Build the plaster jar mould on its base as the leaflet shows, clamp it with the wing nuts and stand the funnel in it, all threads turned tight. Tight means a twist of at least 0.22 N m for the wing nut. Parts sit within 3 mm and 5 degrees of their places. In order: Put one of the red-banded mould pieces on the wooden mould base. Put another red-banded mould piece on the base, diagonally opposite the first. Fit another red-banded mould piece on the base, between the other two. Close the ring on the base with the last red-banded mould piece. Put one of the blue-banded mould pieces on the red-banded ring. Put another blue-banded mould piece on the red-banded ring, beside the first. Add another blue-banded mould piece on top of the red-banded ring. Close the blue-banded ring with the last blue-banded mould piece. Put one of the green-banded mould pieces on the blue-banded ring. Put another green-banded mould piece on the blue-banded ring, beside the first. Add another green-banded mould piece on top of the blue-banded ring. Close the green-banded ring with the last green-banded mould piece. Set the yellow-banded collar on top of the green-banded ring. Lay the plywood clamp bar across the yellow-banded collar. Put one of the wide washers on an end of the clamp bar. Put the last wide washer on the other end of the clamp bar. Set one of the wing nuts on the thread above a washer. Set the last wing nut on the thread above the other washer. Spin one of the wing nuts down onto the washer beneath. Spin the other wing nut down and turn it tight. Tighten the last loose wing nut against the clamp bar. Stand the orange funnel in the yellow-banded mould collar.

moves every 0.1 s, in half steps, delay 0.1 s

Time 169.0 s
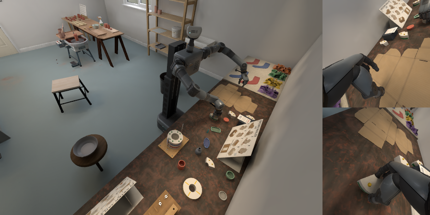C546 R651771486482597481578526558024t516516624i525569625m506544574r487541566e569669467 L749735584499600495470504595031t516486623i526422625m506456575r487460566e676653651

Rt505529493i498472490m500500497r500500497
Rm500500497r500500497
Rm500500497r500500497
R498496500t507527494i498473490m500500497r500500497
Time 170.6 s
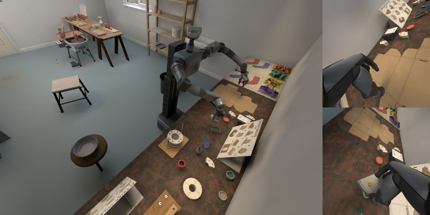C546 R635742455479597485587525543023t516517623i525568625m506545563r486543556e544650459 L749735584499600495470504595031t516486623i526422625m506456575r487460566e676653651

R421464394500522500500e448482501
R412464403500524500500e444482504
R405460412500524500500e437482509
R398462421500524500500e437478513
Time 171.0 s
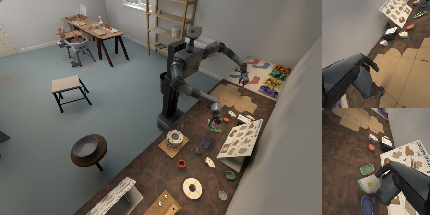C546 R619734431477597489593525528023t516517623i525568625m506545563r486543556e531646459 L749735584499600495470504595031t516486623i526422625m506456575r487460566e676653651

R390462430500524500500
R383462441500522500500
R377464456500522502500
R376464464500522502500
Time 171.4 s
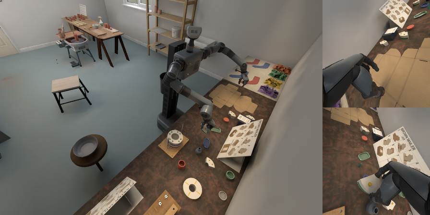C546 R592725412476597494597524508023t516517623i525568625m506545563r486543556e516641463 L749735584499600495470504595031t516486623i526422625m506456575r487460566e676653651

R371464475500520500500
R371466485500518500500t504524495
R370468491500516500500
R368472496502514500500
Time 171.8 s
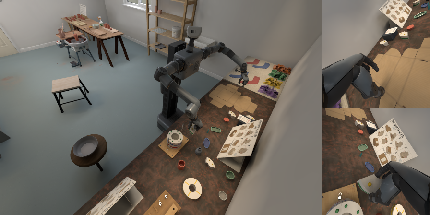C546 R564717406475597497597524493023t516517623i525568625m506545563r486543556e499636472 L749735584499600495470504595031t516486623i526422625m506456575r487460566e676653651

R370476497502512500500
R376484497500510502500
R397498496
R423516498
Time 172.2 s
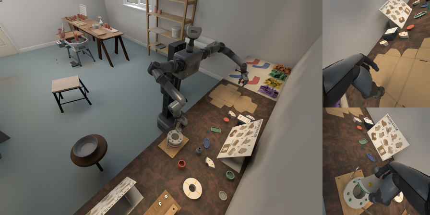C546 R535712406475597500596524484023t516517623i525568625m506545563r486543556e488631483 L749735584499600495470504595031t516486623i526422625m506456575r487460566e676653651

R459540497500500500500
R486560498
R498576498
R502582500
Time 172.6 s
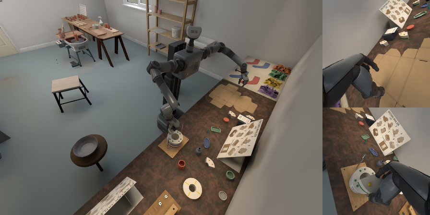C546 R524720405475597500596524483023t516517623i525568625m506545563r486543556e488632483 L749735584499600495470504595031t516486623i526422625m506456575r487460566e676653651

R502564500
R500538500
R498516500
hold
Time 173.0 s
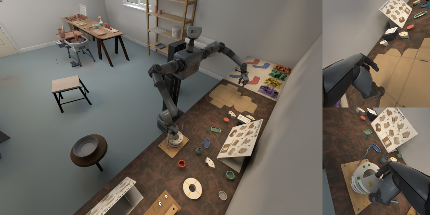C546 R524734405475597501596525484023t516517623i525568625m506545563r486543556e491636479 L749735584499600496470504595031t516486623i526422625m506456575r487460566e676653651

hold
hold
R502504498500496500500
R503508494500492498500
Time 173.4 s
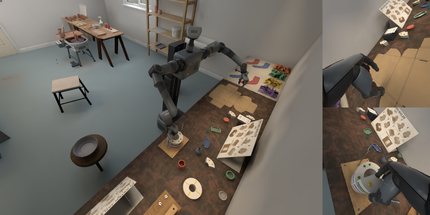C546 R524735405475597500596525484023t516517623i525568625m506545563r486543556e491636478 L749735584499600495470504595031t516486623i526422625m506456575r487460566e676653651

R501516496502494498500
R500522500
R500520500
R500514500e509500493
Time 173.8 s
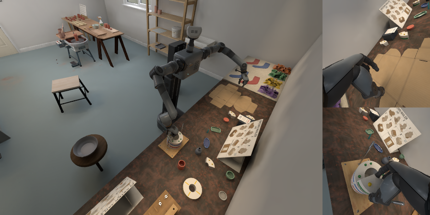C546 R524739405476597500596524488023t516517623i525568625m506545563r486543556e493638476 L749735584499600496470504595031t516486623i526422625m506456575r487460566e676653651

R500510500t506524495
R502506500
R500506502
R500502500
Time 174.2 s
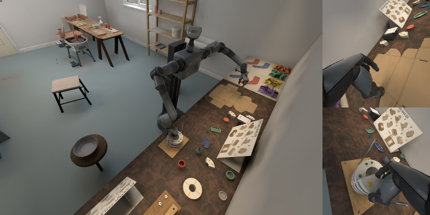C546 R525741405476597500596524487023t517517623i525568625m506545563r486543556e495638475 L749735584499600495470504595031t516486623i526422625m506456575r487460566e676653651

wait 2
Rt502513498i499487496
Rt500501500i500500501
Rt500499500i500501500
Rt500499500i500501500
Rt500499500i500502499
Rt500498500i500502500
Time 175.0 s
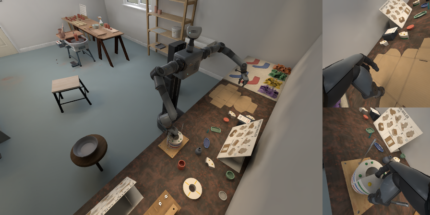C546 R525741405476597500596524488027t517514623i526570625m506545563r486543556e495638475 L749735584499600495470504595031t516486623i526422625m506456575r487460566e676653651

Rt500492500i501511500m500499504r500499504
Rt500493500m500498507r500499505
Rt500497500m500498507r500500506
Rt500502500m500500506r500499505
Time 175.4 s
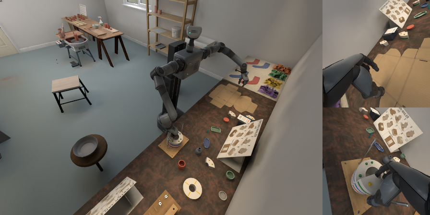C546 R525742405476597500596524488037t517508623i527580625m506543568r487542560e495638475 L749735584499600495470504595031t516486623i526422625m506456575r487460566e676653651

R500494500m500501505r500499505
R500480500r500499504
R500456502t500501500m500500502
R498432502
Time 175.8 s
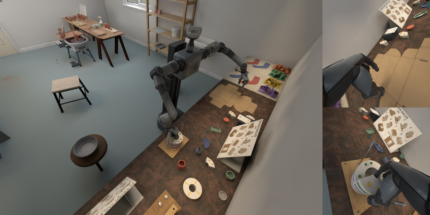C546 R525740405476597500596524488036t517510623i527581625m506544574r487541566e494638475 L749735584499600496470504595031t516486623i526422625m506456575r487460566e676653651

R498422502t500497500i500504500
R502428502500498500500
R519446506500498498500
R548466512
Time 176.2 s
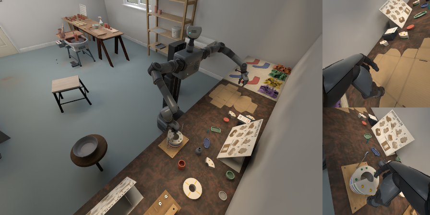C546 R525724405476597499596524488039t517509623i527584625m506544575r487541567e490633481 L749735584499600495470504595031t516486623i526422625m506456575r487460566e676653651

R577484520497498496500
R606496526497496494500
R621506530497494492500
R626514533495494491500
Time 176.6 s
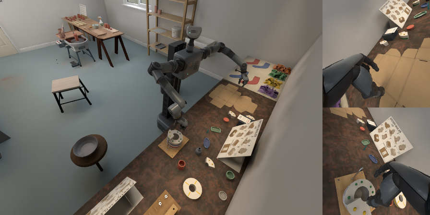C546 R545720409480598497597520490040t517508623i527585625m506544575r487541567e489632481 L749735584499600495470504595031t516486623i526422625m506456575r487460566e676653651

R625518531493494491500
R623520532494494489500
R624522536494492489500e538514467
R622522538492492487500e544512466
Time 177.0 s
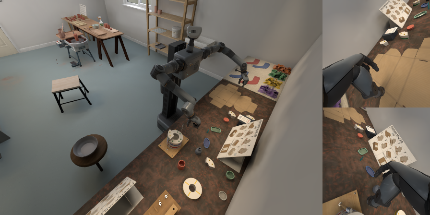C546 R569723416486599493599513493040t517508623i527585625m506544575r487541567e495635476 L749735584499600496470504595031t516486623i526422625m506456575r487460566e676653651

R622522540492492487500
R621524542492492487500
R619524544492492485500
R618524549492492485500
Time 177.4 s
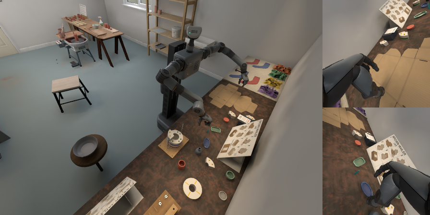C546 R600729426498599486600502500040t517508623i527585625m506544575r487541567e505639468 L749735584499600496470504595031t516486623i526422625m506456575r487460566e676653651

R616524553492492485500
R615526557494492485500
R613526559494492485500
R611524562492492485500
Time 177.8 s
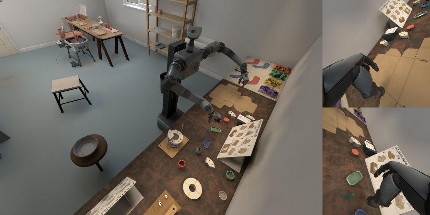C546 R627734438509598482599492507040t517508623i527585625m506544575r487541567e518647462 L749735584499600496470504595031t516486623i526422625m506456575r487460566e676653651

R610524564492492485500
R608526566494492487500
R606526570494492487500
R605526575494492487500
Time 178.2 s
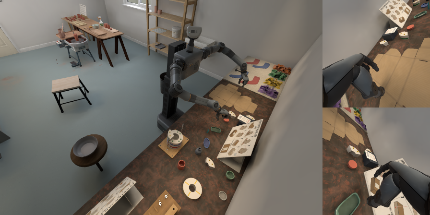C546 R652739453520596479597482514040t517508623i527585625m506544575r487541567e532665460 L749735584499600496470504595031t516486623i526422625m506456575r487460566e676653651

R601526577494494487500
R599526577496494488500
R599530577497496490500
R600532579495496491500e586564555
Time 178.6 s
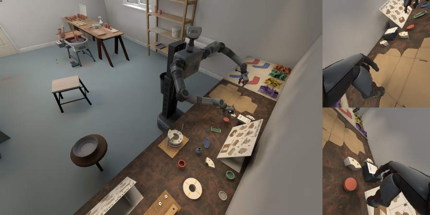C546 R675744471530593479595474519040t517508623i527585625m506544575r487541567e549682465 L749735584499600496470504595031t516486623i526422625m506456575r487460566e676653651

R595534576497496492500
R588536571497498494500
R575538561497500496500
R559546547
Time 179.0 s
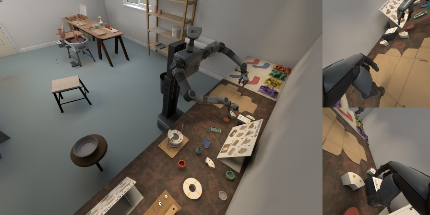C546 R695751488535591478593470522040t517508623i527585625m506544575r487541567e568694478 L750735584499600496470504595031t516486623i526422625m506456575r487460566e676653651

R538544527
R515540510
R500528500
hold
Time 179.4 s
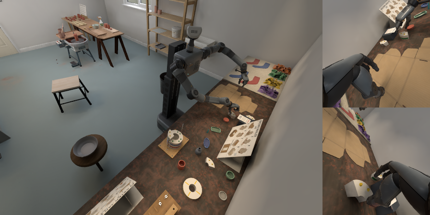C546 R702759494535591478593470522040t517508623i527585625m506544575r487541567e578699490 L750735584499600495470504595031t516486623i526422625m506456575r487460566e676653651

R497502496
R500502498
hold
hold
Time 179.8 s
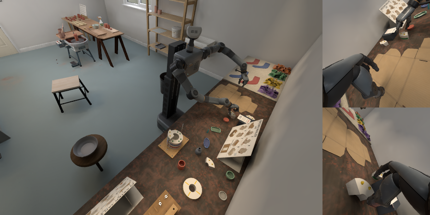C546 R702760493535591477593470522040t517508623i527585625m506544575r487541567e577700491 L749735584499600495470504595031t516486623i526422625m506456575r487460566e676653651

hold
hold
R498500500
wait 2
R501510504
R499522508500498500500
R499534508
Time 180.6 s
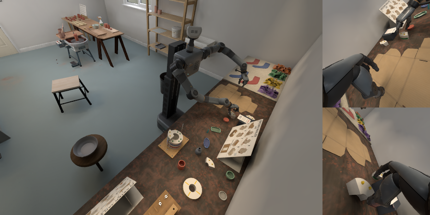C546 R702761493535591477593470522040t517508623i527585625m506544575r487541567e577700492 L749735584499600495470504595031t516486623i526422625m506456575r487460566e676653651

R501542504
R501536504
R500526502
R500514500
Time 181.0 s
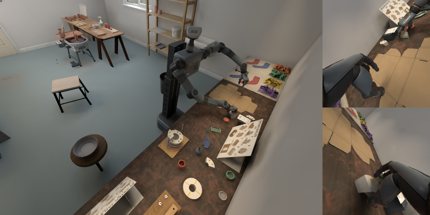C546 R702769495535591478593470523040t517508623i527585625m506544575r487541567e579703498 L749735584499600495470504595031t516486623i526422625m506456575r487460566e676653651

hold
R498500498
Rt500503500i500498500
Rt500509500i499492500
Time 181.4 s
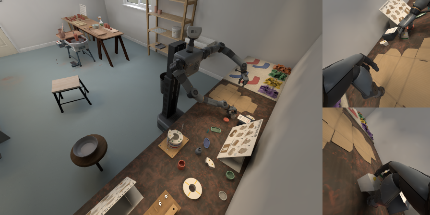C546 R702771495535591478593470523040t517508623i527585625m506544575r487541567e580704499 L749735584499600495470504595031t516486623i526422625m506456575r487460566e676653651

Rt500512500i499488500
Rt500510500i499488500
Rt500508500
Rt500499500i500498499
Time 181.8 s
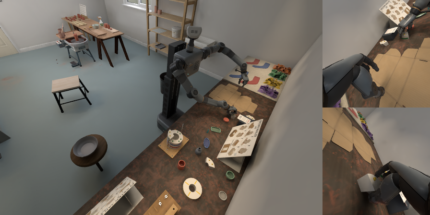C546 R702771495535591478593470523024t517519624i526575625m506544575r487541567e580704499 L749735584499600495470504595031t516486623i526422625m506456575r487460566e676653651

Rt501505499i499490498m500500499r500500499
Rt501516496i498479494m500500497r500500497
Rt503525493i498473491
Rm500500497r500500497
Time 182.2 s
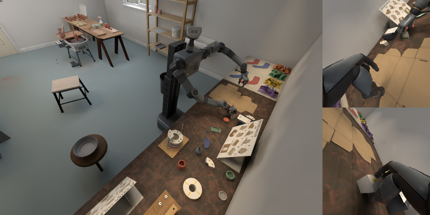C546 R702771495535591478593470523022t517519623i526572625m506544574r487541566e580704499 L749735584499600495470504595031t516486623i526422625m506456575r487460566e676653651

Rt504528492i498473490m500500497r500500497
Rm500500497r500500497
Rm500500497r500500497
hold
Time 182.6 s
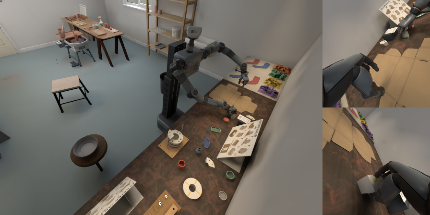C546 R702771495535591478593470523020t515521623i526571624m506544570r487541561e580704499 L749735584499600495470504595031t516486623i526422625m506456575r487460566e676653651

Rm500500497r500501497
R500492500
R500480500t506526493m500500497r500501498
R498464500
R496448501500502500500
